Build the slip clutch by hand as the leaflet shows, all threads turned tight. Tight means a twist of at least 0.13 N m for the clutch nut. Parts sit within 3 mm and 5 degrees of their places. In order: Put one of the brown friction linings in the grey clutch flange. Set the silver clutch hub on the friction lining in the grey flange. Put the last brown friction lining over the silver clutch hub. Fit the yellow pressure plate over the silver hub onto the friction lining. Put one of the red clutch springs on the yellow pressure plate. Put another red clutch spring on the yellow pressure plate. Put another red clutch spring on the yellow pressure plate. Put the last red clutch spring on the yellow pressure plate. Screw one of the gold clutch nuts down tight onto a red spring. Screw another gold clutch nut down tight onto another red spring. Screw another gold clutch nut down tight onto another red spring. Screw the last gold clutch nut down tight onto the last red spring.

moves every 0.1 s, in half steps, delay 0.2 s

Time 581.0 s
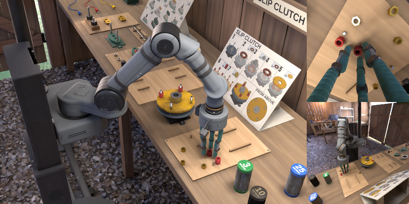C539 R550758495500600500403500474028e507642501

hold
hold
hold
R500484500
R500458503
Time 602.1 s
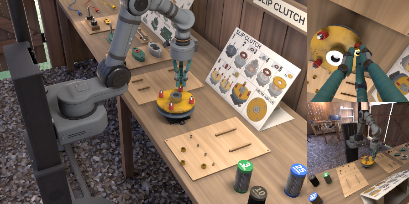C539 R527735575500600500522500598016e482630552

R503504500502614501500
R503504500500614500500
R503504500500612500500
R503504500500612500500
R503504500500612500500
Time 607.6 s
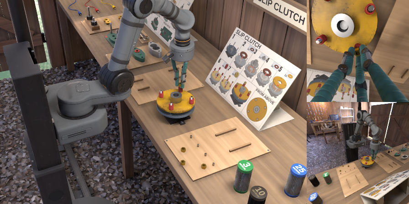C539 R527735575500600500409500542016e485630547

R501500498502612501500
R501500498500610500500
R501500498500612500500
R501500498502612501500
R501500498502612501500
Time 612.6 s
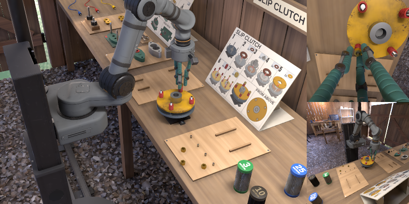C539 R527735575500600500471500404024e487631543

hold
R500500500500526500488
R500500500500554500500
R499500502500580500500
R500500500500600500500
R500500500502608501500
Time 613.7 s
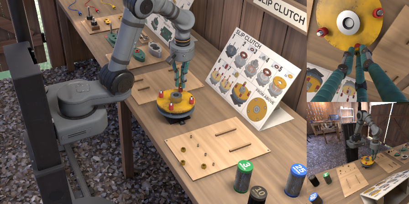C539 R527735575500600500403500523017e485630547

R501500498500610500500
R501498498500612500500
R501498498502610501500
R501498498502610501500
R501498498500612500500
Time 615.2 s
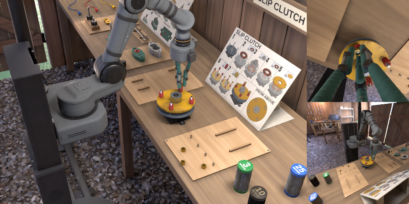C539 R527736575500600500598500478016e480630557

R503498500500602500500
R503498500500564500500
R503498500500524500500
hold
hold
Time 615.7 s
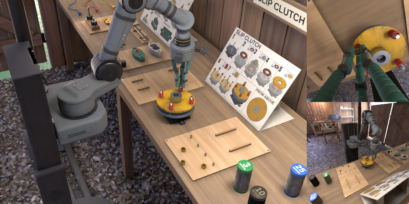C539 R527736575499600500568500427016e479631559

R503498500501474498510
R503498500500446497508
R501498498498418499500
R499500502500398500500
R499500502500390500500
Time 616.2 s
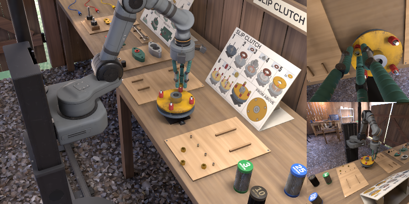C539 R527735575500600500594500465025e479630558

R500500500498390499500
R498500499498390499500
R498500499500390500500
R500500500500390500500e513500480
R500500500500388500500
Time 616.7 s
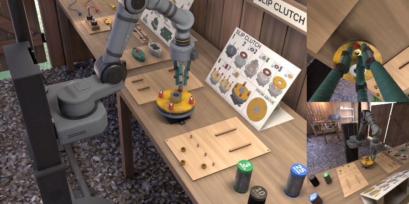C539 R527735575500600500584500554025e480630555

R500500500500390500500
R499500502500390500500
R499500502500390500500
R500500500500388500500
R501500498500390500500
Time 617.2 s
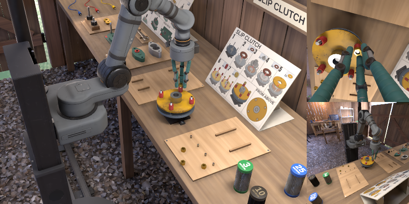C539 R527735575500600500495500600025e483630550

R500500500498388499500
R499500502498390499500
R500500500500390500500
R501500498500388500500
R500500500500390500500
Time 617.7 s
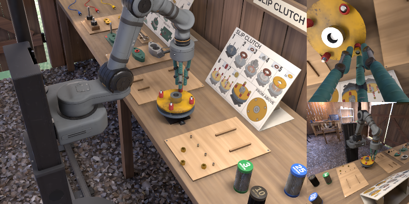C539 R527735575500600500411500546025e484630547

R499500502498390499500
R500500500498390499500
R500500500498388499500
R500500500500388500500
R500500500500388500500
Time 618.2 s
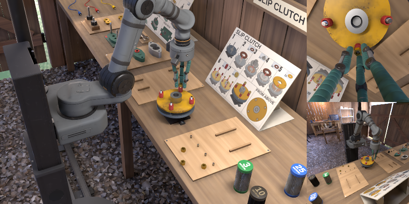C539 R527735575500600500421500438025e486631545

R500500500500396500500
R500500500500436500500
R500500500500476500500
hold
hold
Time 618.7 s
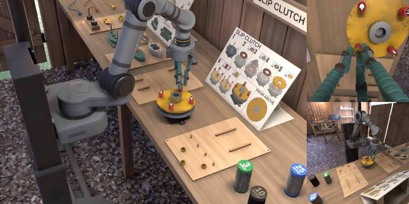C539 R527735575500600500471500404025e487632543

R500500500500526500488
R500500500500554500500
R500500500500580500500
R500500500500600500500
R500500500502610501500
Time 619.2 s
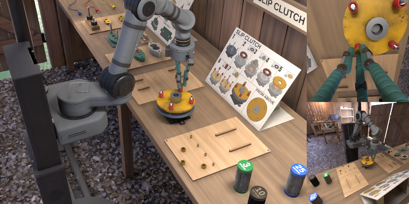C539 R527735575500600500439500421018e486631544

R500500500502612501500
R500500500502612501495
R500500500500612500500
R501500498502612501500
R501500498502610501500
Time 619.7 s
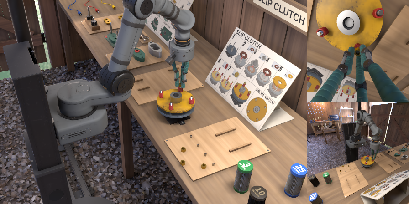C539 R527735575500600500401500512017e485630546

R501500498502610501500
R501500498500610500500
R501498498500610500500
R501498498502610501500
R501498498502610501500
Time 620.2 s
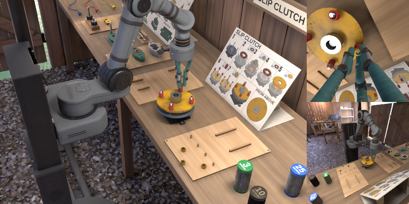C539 R527735575500600500461500592016e483630549

R501498498500612500500
R503498500500612500500
R503498500500612500500
R503498500500610500500
R503498500500610500500
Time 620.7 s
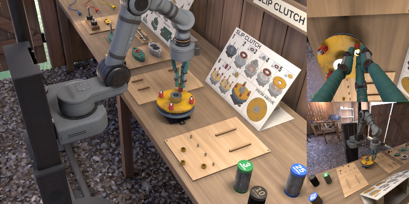C539 R527735575500600500560500580016e482630553

R503498500500610500500
R503498500501612498500
R503498500501612498500
R503498500500612500500
R503498500500612500500
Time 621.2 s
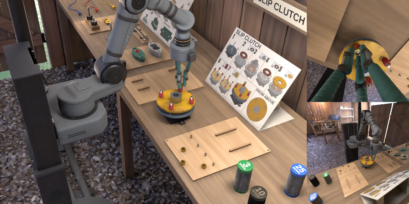C539 R527736575500600500599500489016e480630556

R503498500500602500500
R503498500500564500500
R503498500501524498500
hold
hold
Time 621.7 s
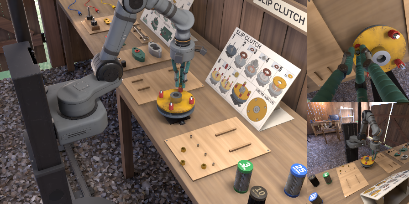C539 R527736575500600500568500426016e479631559

R503498500498474499510
R503498500498446499508
R501498498500418500500
R498500499500398500500
R499500502500390500500
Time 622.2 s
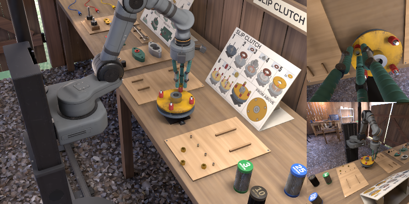C539 R527735574500600500593500464025e479630557

R499500502500390500500
R500502500500390500500
R500500500500388500500
R500500500498388499500
R500500500498390499500
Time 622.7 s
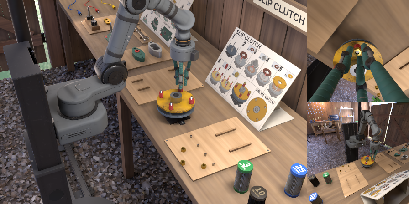C539 R527735575500600500578500563025e481630554

R500500500500390500500
R500500500500388500500
R500500500500390500500
R500500500500390500500
R500500500500390500500
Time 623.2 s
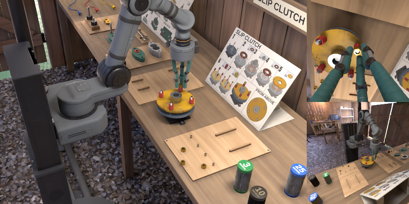C539 R527735575500600500485500599025e483630551

R500500500500388500500
R500500500500390500500
R498500499500390500500
R497500500498388499500
R499500502498388499500
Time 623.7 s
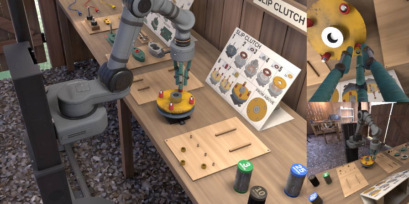C539 R527735575500600500412500547025e484630547

R502500501500388500500
R501500498500388500500
R500500500500390500500
R500500500498390499500
R500500500498390499500
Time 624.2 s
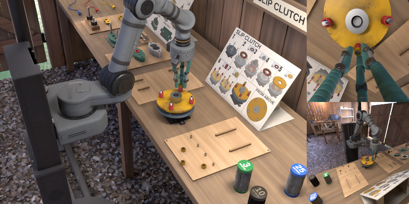C539 R527735575500600500422500438025e486631545

R500500500500396500500
R500500500500436500500
hold
hold
R500500500500500500500
